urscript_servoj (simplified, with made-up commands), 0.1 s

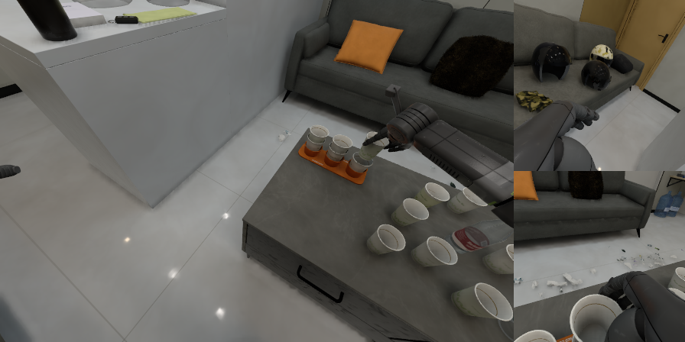R joints 102 59 -75 75 39 -71 113, 744 -521 629, 46 7 -88, 16 -99 0, 59, tips 14 8 125, 21 82 126, 4 83 126, -12 77 121, -27 80 109. L joints 7 146 35 144 -101 98 28, 500 321 825, 80 22 -56, 27 -96 0, 96, tips 15 12 123, 21 -106 124, 4 -106 125, -13 -107 122, -28 -104 102. Torso joints 21. Base. Camera 327 -16 1031, 61 -15 -78, -14 -99 7
right: servoj([1.7886, 1.0214, -1.3021, 1.3007, 0.6867, -1.2464, 1.9692])
right: rq_move(97)
right: set_thumb([0.014, 0.008, 0.125])
right: set_index([0.021, 0.082, 0.126])
right: set_middle([0.004, 0.083, 0.126])
right: set_ring([-0.012, 0.077, 0.121])
right: set_little([-0.027, 0.080, 0.109])
left: servoj([0.1223, 2.5398, 0.6089, 2.5083, -1.7606, 1.7183, 0.4962])
left: rq_move(0)
left: set_thumb([0.015, 0.012, 0.123])
left: set_index([0.021, -0.106, 0.124])
left: set_middle([0.004, -0.106, 0.125])
left: set_ring([-0.013, -0.107, 0.122])
left: set_little([-0.028, -0.104, 0.102])
set_torso([0.021])
set_base([0.000, 0.000, 0.0000])

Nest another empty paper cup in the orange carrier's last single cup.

right: servoj([1.7649, 1.0139, -1.3036, 1.2861, 0.6750, -1.2226, 1.9824])
right: rq_move(108)
right: set_thumb([0.014, 0.011, 0.125])
right: set_index([0.021, 0.081, 0.126])
right: set_middle([0.005, 0.082, 0.126])
set_base([0.000, 0.000, -0.0001])
